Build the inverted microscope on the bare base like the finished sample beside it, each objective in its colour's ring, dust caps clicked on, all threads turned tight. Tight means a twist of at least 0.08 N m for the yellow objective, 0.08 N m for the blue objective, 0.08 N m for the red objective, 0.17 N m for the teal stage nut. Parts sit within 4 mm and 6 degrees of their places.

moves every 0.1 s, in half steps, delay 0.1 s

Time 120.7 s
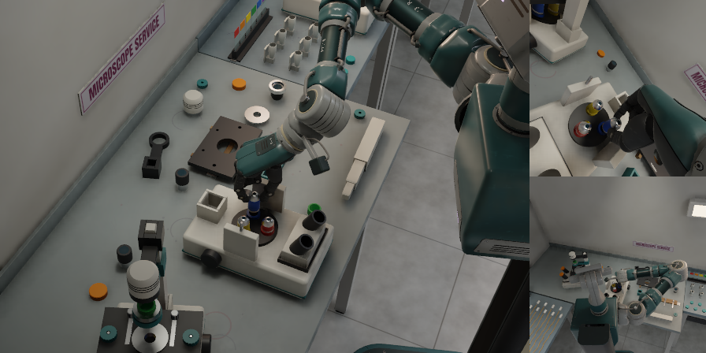C548 R509768480496600500401496490007t515532624i515563625m506545563r490542556l478542551e556701562

R501506499
R503504497
R503504497
R503506497
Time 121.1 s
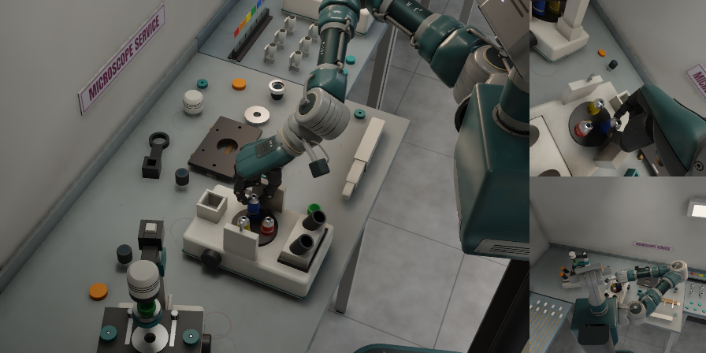C548 R509769480496600500401496489007t515532624i515563625m506545563r490542556l478542551e556702562

R500506497
R501498499
hold
hold
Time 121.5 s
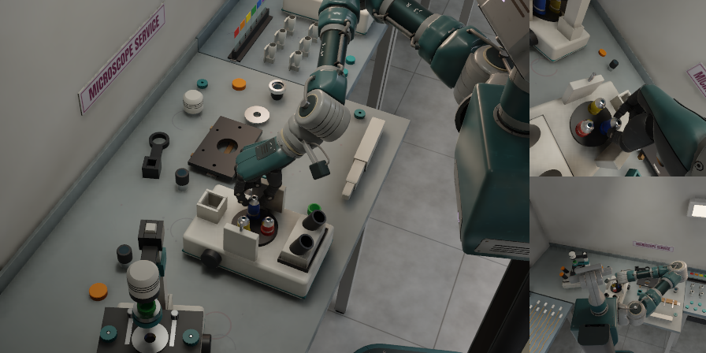C548 R509770480496600500401496489007t515532624i515563625m506545562r490542556l478542551e556702562

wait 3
Rm500500501r500500501
Rt500501499i500499499m500500502l500500501
Rt500495500i500505500r500499502l500499502
Rt496496500i503504500m500500503r500499502
Rt491499500i509501500r500499502l501499502
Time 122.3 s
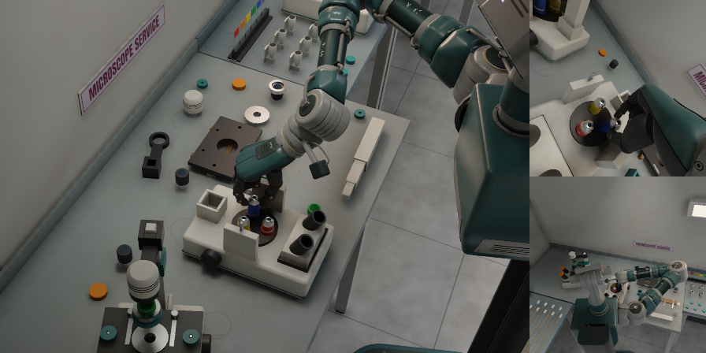C548 R509770480496600500401496489012t515529624i515566625m506545564r490541558l478541552e556702562

Rt487504500i512496500m500500502r500500502l501500502
Rt488507500i511494500m500500502r500500502
Rt496508500i505492500
Rt505512499i497488498r500500501l500500501
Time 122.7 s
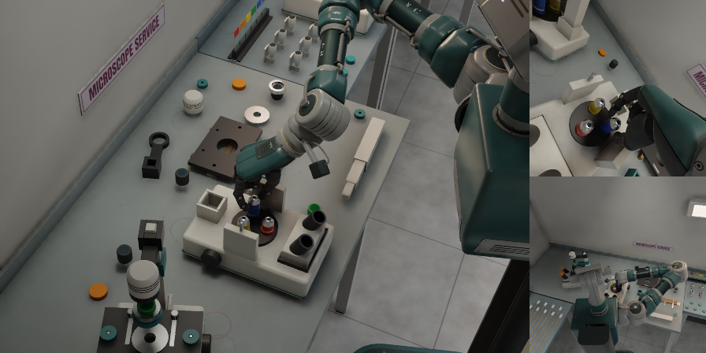C548 R509770480496600500401496489006t501532624i529562625m506544567r490541560l479541555e556702562

Rt512516497i492484495
Rt515511498m500500501r500500501
Ri494488495
Rt514511497
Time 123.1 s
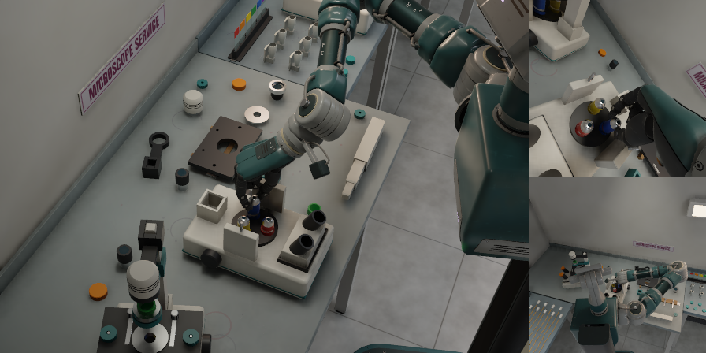C548 R509770480496600500401496489000t504536624i526558625m506544568r490541561l478541555e556702562

Rt514513496i495487494l501500501
Rt514515495
Rt514516494i495485493
hold
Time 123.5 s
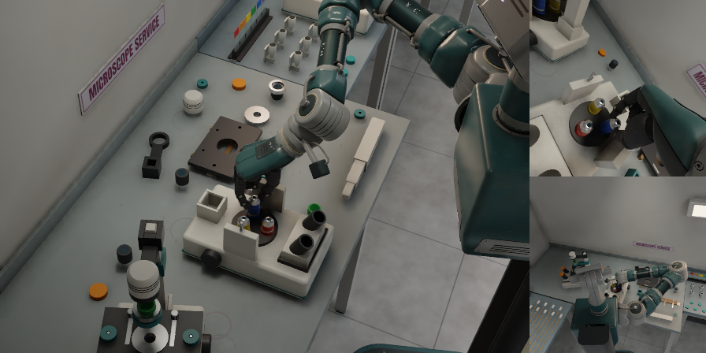C548 R509770480496600500401496489004t508533624i523561625m506544569r490541562l479541556e556702562

Rt511518493i497483493
Rt509519493m500500501
Rt503500500i498500500
Rt502497500i499503500
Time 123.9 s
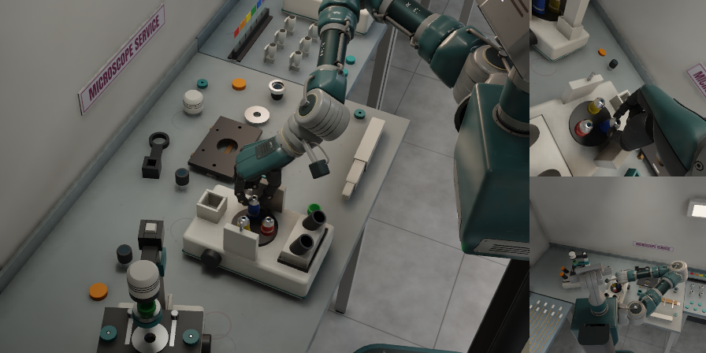C548 R509770481496600500401496489007t516532624i516562625m506544569r490541562l479541556e556702562

Rt501495500i499505500
Rt499497499i500503499
Rt493499499i506501499
Rt487503500i511497500
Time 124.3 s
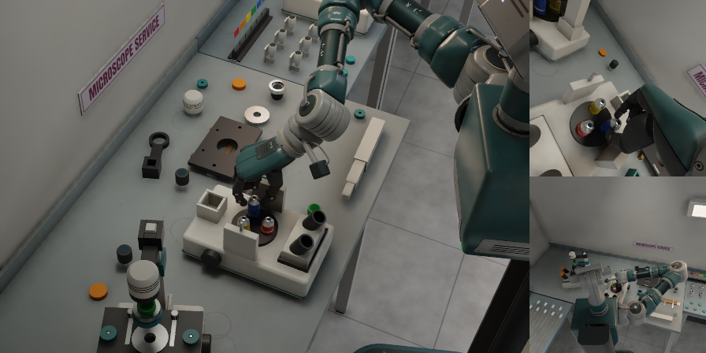C548 R509770480496600500401496489013t516527624i516567625m506544570r490541562l479541556e555702562

Rt486506500i513494500
Rt491508500i508493500
Rt501511499i500490498
Rt510515498i494486496
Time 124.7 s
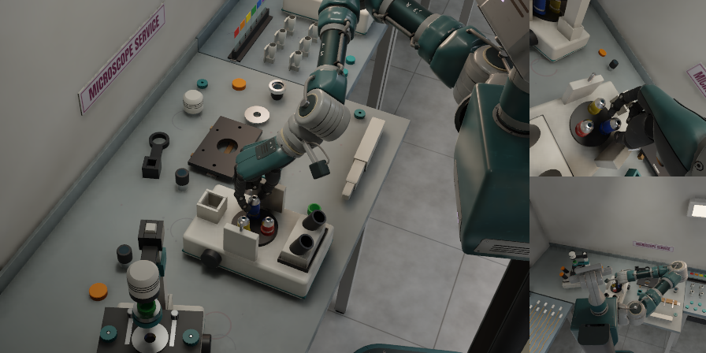C548 R509770480496600500401496489003t501534624i529560625m506544570r490541562l479541556e556702562

Rt513516497i493484495
Rt513509498i494488496
hold
R501500499t514510497
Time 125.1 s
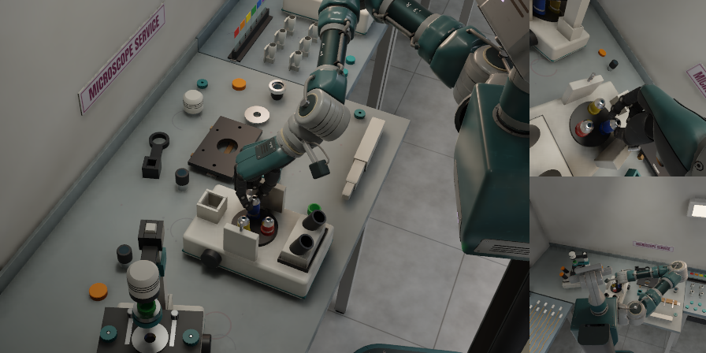C548 R509769480496600500401496489000t505537624i526558625m506544570r490541562l479541556e556702562

Rt514513496i495487494
Rt513515494i494486493
Rt513516493
Ri496484493
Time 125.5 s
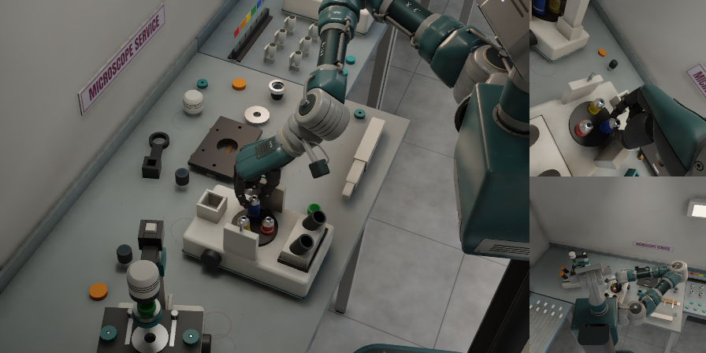C548 R509770480496600500401496489005t510533624i521561625m506544570r490541562l479541556e556702562

Rt510519493
hold
Rt502499499i500502500
Rt501496499i500505500
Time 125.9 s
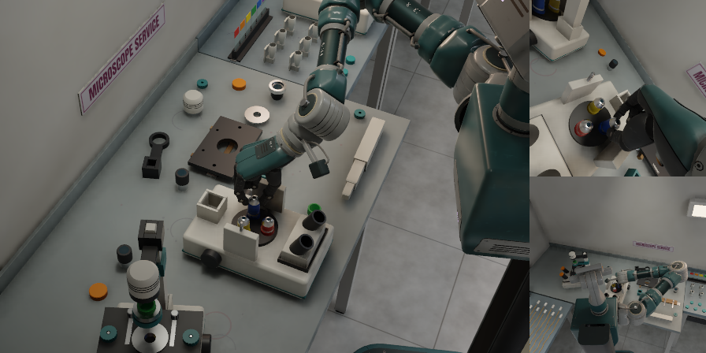C548 R509770481496600500401496489007t516531624i515562625m506544570r490541562l479541556e556702562

Rt500496500i499505500
Rt495497500i503503500
Rt489501500i509499500
Rt486505500i513495500
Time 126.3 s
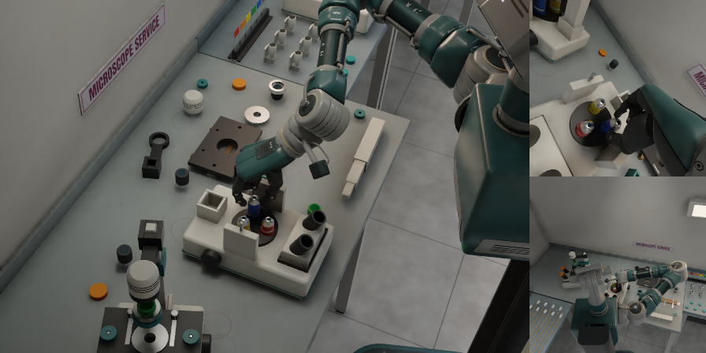C548 R509770480496600500401496489014t513527624i517567625m506545570r490541562l479541556e556702562

Rt488507500i511493500
Rt497509500i504492499
Rt507513499i496487497
Rt513516497i492484495
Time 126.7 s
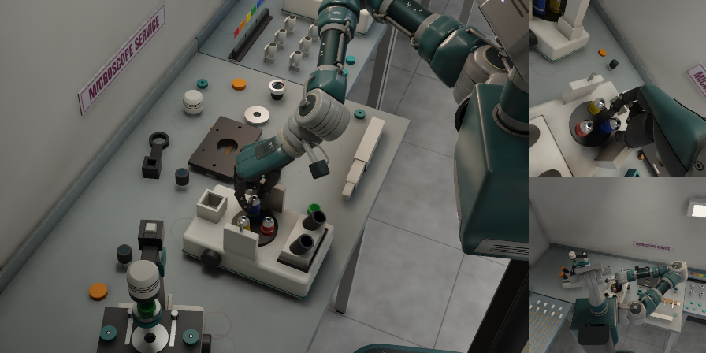C548 R509770480496600500401496489001t502536624i529558625m506545570r490541562l479541556e556702562

Rt515511498i494488496
hold
Rt514511497i495488495
Rt513513496i494487494
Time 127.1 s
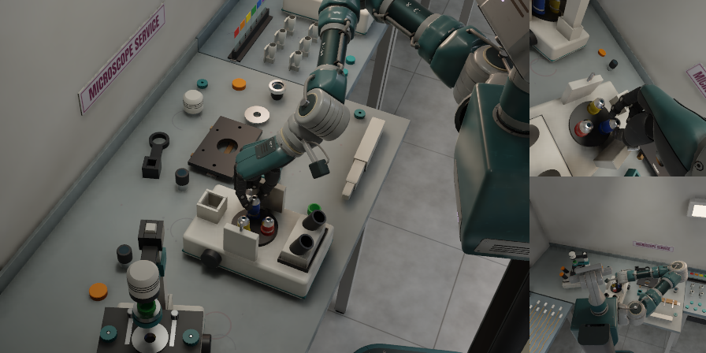C548 R509770481496600500401496489001t506535625i526558625m506545570r490541562l479541556e556702562

Rt513514494i494486493
Rt513516494i495485493
Rt513518493i496484493
hold
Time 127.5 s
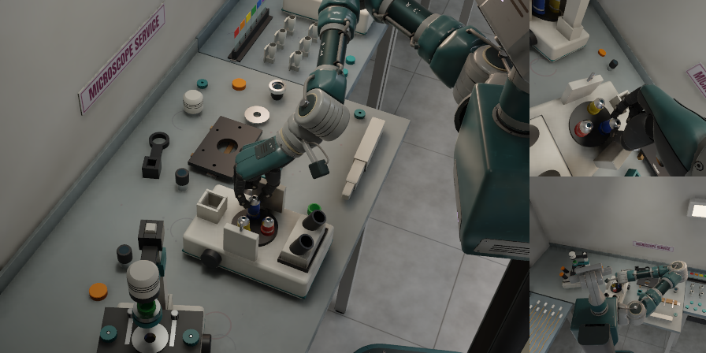C548 R509770480496600500401496489006t510532624i521561625m506545570r490541562l479541556e556702562

hold
Rt503500499i497501500
Rt503497499i498504500
Rt502496499i498505500
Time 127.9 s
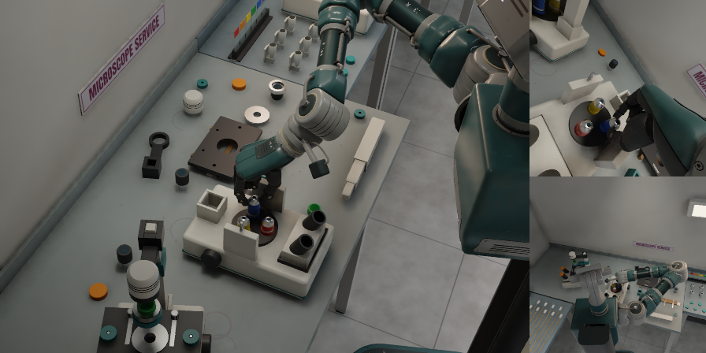C548 R509770480496600500401496489009t515530624i516563625m506545570r490541562l479541556e556702562

Rt498497500i501503500
Rt492499500i507501500
Rt486504500i512497500
Rt486507500i512494500
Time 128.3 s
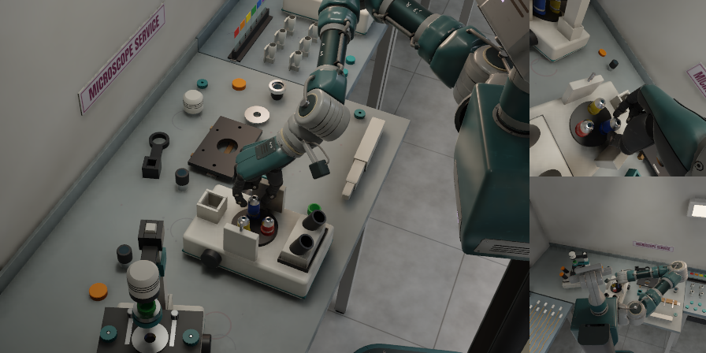C548 R509770480496600500401496489013t511527624i520566625m506545570r490541562l479541556e556702562

Rt493508500i507493499
Rt504511499i499489498
Rt511515497i493485495
Rt513516496i493484494
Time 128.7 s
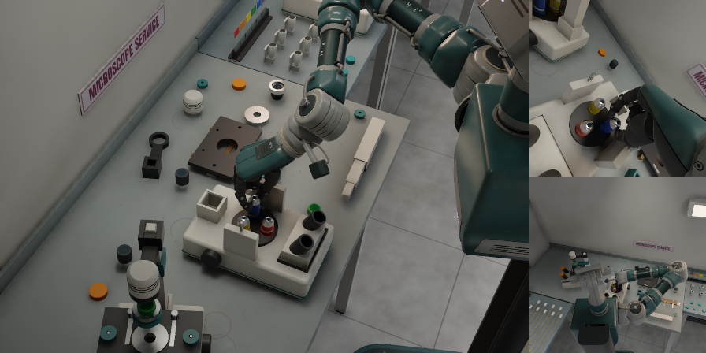C548 R509770480496600500401496489000t503537624i528557624m506545570r490541562l479541556e556702562

Rt514510499i494488496
Rt514511498i494488495
Rt514512496
Rt514514495i495487494
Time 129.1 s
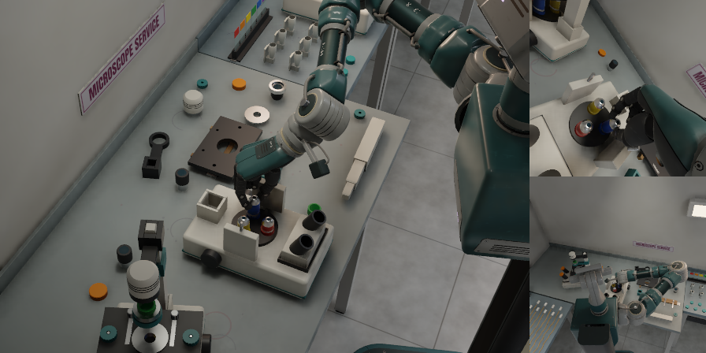C548 R509769480496600500401496489002t506535625i525559625m506545570r490541562l479541556e556702562

Rt513515494i495485493
Rt513517493
Ri497484493
hold
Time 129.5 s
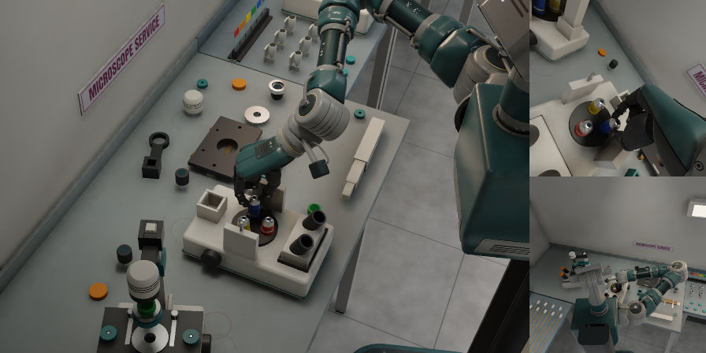C548 R509770480496600500401496489006t512532624i519561625m506545570r490541562l479541556e556702562

Rt508520493i501483494
Rt502499499i499502500
Rt501496499i499505500
Rt500496500i499505500
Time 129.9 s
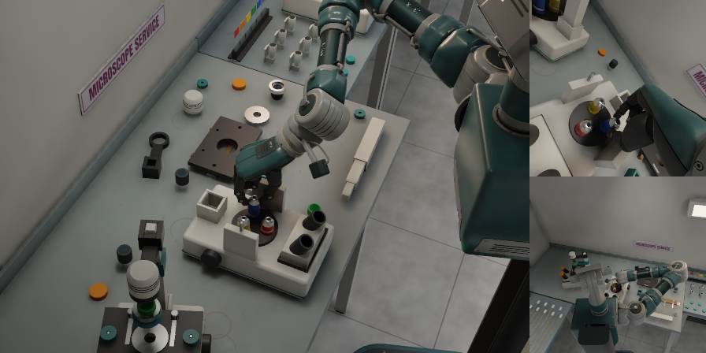C548 R509770481496600500401496489009t516530624i515564625m506545570r490541562l479541556e556702562

Rt494498500i504503500
Rt488501500i510498500
Rt486506500i514494500
Rt490508500i510493500
